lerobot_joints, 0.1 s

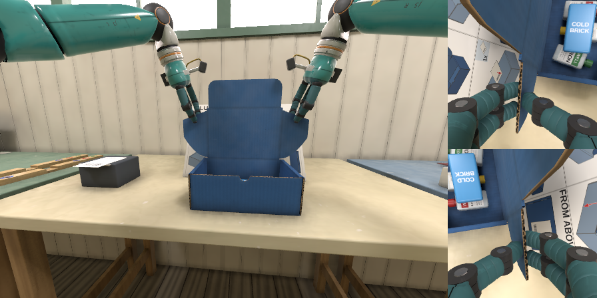R joints 99 52 -42 75 -99 92 -134, 654 -153 1010, 26 28 -93, 97 -11 24, 0, tips 0 -6 145, 12 7 147, -12 8 146. L joints 100 51 -43 75 -99 92 -133, 654 141 1010, 26 -27 -93, -96 -10 -24, 0, tips 0 6 145, 12 -7 146, -12 -8 147. Torso joints 411. Base. Camera 192 9 997, 98 9 -17, 9 -100 0
{"right_j1.pos": 98.7, "right_j2.pos": 51.8, "right_j3.pos": -41.9, "right_j4.pos": 74.8, "right_j5.pos": -98.6, "right_j6.pos": 92.4, "right_j7.pos": -134.0, "right_grip.pos": 0, "right_thumb_x.pos": 0.0, "right_thumb_y.pos": -6.4, "right_thumb_z.pos": 144.7, "right_index_x.pos": 11.5, "right_index_y.pos": 7.0, "right_index_z.pos": 146.6, "right_middle_x.pos": -11.5, "right_middle_y.pos": 7.9, "right_middle_z.pos": 146.4, "left_j1.pos": 99.7, "left_j2.pos": 50.7, "left_j3.pos": -43.1, "left_j4.pos": 74.7, "left_j5.pos": -99.0, "left_j6.pos": 92.0, "left_j7.pos": -132.9, "left_grip.pos": 0, "left_thumb_x.pos": 0.0, "left_thumb_y.pos": 6.2, "left_thumb_z.pos": 144.6, "left_index_x.pos": 11.5, "left_index_y.pos": -7.4, "left_index_z.pos": 146.1, "left_middle_x.pos": -11.5, "left_middle_y.pos": -8.0, "left_middle_z.pos": 146.5, "t1.pos": 411.1, "forward.pos": 0.0, "left.pos": 0.0, "turn_left.pos": 0.0}

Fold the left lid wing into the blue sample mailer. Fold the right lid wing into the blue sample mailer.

{"right_j1.pos": 98.6, "right_j2.pos": 52.0, "right_j3.pos": -42.0, "right_j4.pos": 75.7, "right_j5.pos": -99.0, "right_j6.pos": 92.4, "right_j7.pos": -131.9, "right_grip.pos": 0, "right_thumb_x.pos": 0.0, "right_thumb_y.pos": 18.4, "right_thumb_z.pos": 129.9, "right_index_x.pos": 11.5, "right_index_y.pos": -14.0, "right_index_z.pos": 135.6, "right_middle_x.pos": -11.5, "right_middle_y.pos": -13.0, "right_middle_z.pos": 135.6, "left_j1.pos": 99.8, "left_j2.pos": 50.7, "left_j3.pos": -43.3, "left_j4.pos": 75.1, "left_j5.pos": -99.3, "left_j6.pos": 92.3, "left_j7.pos": -131.3, "left_grip.pos": 0, "left_thumb_x.pos": 0.0, "left_thumb_y.pos": -18.2, "left_thumb_z.pos": 130.0, "left_index_x.pos": 11.5, "left_index_y.pos": 12.2, "left_index_z.pos": 135.7, "left_middle_x.pos": -11.5, "left_middle_y.pos": 12.1, "left_middle_z.pos": 136.1, "t1.pos": 411.2, "forward.pos": 0.2, "left.pos": 0.1, "turn_left.pos": 0.0}
